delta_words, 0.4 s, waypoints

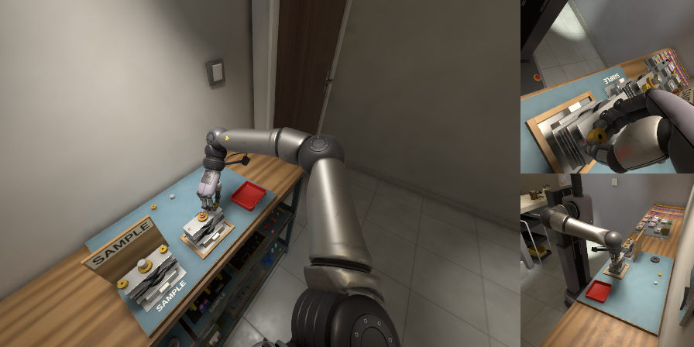R -141 463 370, 1 100 0, -37 0 -93, 11, tips 14 28 104, 20 52 105, 5 51 105, -8 34 49. Base. Camera 583, 0 67 74, 100 0 0

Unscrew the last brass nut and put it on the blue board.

R left 1 near 1 ccw 58 close 11t500509497i499494498m500493497r500500499 B500500500
